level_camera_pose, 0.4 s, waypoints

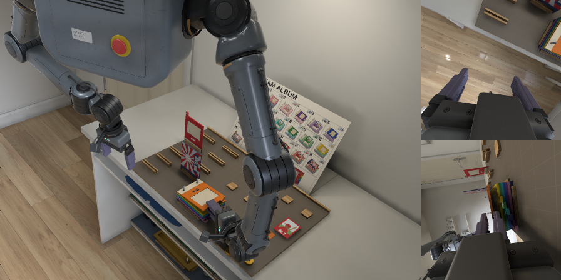R 87 986 955, -42 16 89, 11 99 -12, 14. L -218 888 1048, 9 99 14, 83 0 -56, 94. Base. Camera 1053, 5 60 80, 100 -8 0
R522747489458516589511599488014 L446722512509599514583500444094 B500500500

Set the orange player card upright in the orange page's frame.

R525738484458520588514598484014
